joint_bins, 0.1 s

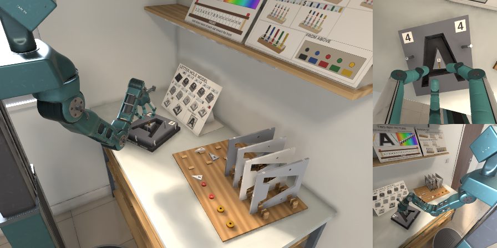R joints -40 32 98 19 -85 148, 471 368 971, 19 9 -98, -25 -96 -13, 36, tips 0 -24 152, 31 18 153, -17 10 153. Torso joints 684. Base. Camera 55 -792 1713, 42 72 -55, 87 -50 1

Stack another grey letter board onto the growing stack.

132 137 107 135 130 130 74 128 121 128 125 126 128 120 133 128 128 128 128 128
